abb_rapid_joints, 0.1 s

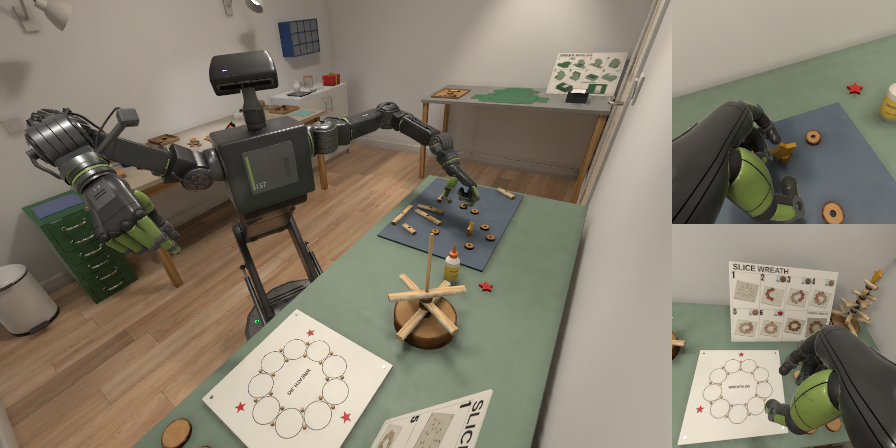R joints -20 130 30 87 138 -52 21, 520 -297 379, 1 43 -90, 100 0 1, 18, tips 15 23 124, 15 70 125, 6 43 75, -10 40 66, -21 39 60. L joints 87 104 -96 105 93 -37 34, 413 501 109, 21 -40 -89, -90 -44 -1, 24, tips 16 -20 106, 17 -74 107, 6 -43 75, -10 -40 66, -21 -39 60. Torso joints 319. Base. Camera 1044 -236 671, -76 35 -55, 47 88 -9
T_ROB_R: MoveAbsJ [-20.1,129.6,29.5,86.5,138.5,-52.3,20.8], vmax, fine, tool0;
T_ROB_R: g_MoveTo 18.2;
T_ROB_R: Set_thumb [14.9,23.5,124.1];
T_ROB_R: Set_index [15.3,69.9,125.3];
T_ROB_R: Set_middle [6.2,43.5,74.7];
T_ROB_R: Set_ring [-9.7,40.1,66.0];
T_ROB_R: Set_little [-21.2,39.3,59.6];
T_ROB_L: MoveAbsJ [87.4,104.0,-95.7,105.2,92.5,-36.8,34.0], vmax, fine, tool0;
T_ROB_L: g_MoveTo 24.0;
T_ROB_L: Set_thumb [16.4,-19.5,106.1];
T_ROB_L: Set_index [16.6,-73.7,107.5];
T_ROB_L: Set_middle [6.4,-43.3,74.5];
T_ROB_L: Set_ring [-9.8,-40.0,66.1];
T_ROB_L: Set_little [-21.4,-39.0,59.8];
Set_torso [319.0];
Set_base [0.0,0.0,0.0];

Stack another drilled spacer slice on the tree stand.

T_ROB_R: MoveAbsJ [-20.0,129.6,29.6,86.5,138.5,-52.4,20.8], vmax, fine, tool0;
T_ROB_R: g_MoveTo 17.9;
T_ROB_R: Set_thumb [14.8,23.7,124.4];
T_ROB_R: Set_index [15.1,70.1,125.3];
T_ROB_R: Set_little [-21.0,39.3,59.7];
T_ROB_L: MoveAbsJ [86.7,107.4,-98.7,100.6,93.9,-33.2,32.6], vmax, fine, tool0;
T_ROB_L: g_MoveTo 24.1;
T_ROB_L: Set_thumb [16.5,-18.6,106.2];
T_ROB_L: Set_index [16.6,-73.5,107.7];
T_ROB_L: Set_middle [6.4,-43.7,74.4];
T_ROB_L: Set_ring [-9.7,-40.4,65.5];
T_ROB_L: Set_little [-21.1,-39.3,60.0];
Set_base [-0.1,0.2,0.0];
